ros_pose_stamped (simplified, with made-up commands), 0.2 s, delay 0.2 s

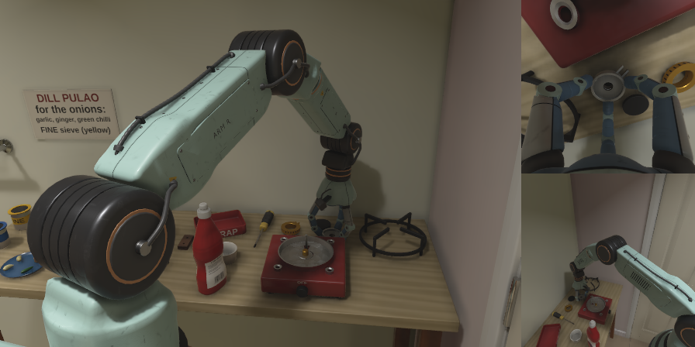R 575 -165 22, -3 5 -100, 70 71 2, 44, tips 0 -33 146, 27 18 146, -22 13 144. Base. Camera -361 -308 598, 87 30 -40, 31 -95 -5
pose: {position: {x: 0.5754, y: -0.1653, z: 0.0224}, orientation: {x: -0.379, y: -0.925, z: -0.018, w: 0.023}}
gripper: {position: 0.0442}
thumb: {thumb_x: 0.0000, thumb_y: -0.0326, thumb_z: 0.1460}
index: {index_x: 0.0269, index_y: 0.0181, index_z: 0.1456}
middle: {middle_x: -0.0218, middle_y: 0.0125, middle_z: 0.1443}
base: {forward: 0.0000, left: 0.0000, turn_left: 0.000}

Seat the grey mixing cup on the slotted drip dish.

pose: {position: {x: 0.5754, y: -0.1653, z: 0.0274}, orientation: {x: -0.379, y: -0.925, z: -0.018, w: 0.023}}
gripper: {position: 0.0296}
thumb: {thumb_x: 0.0000, thumb_y: -0.0224, thumb_z: 0.1432}
index: {index_x: 0.0180, index_y: 0.0071, index_z: 0.1426}
middle: {middle_x: -0.0172, middle_y: 0.0097, middle_z: 0.1429}
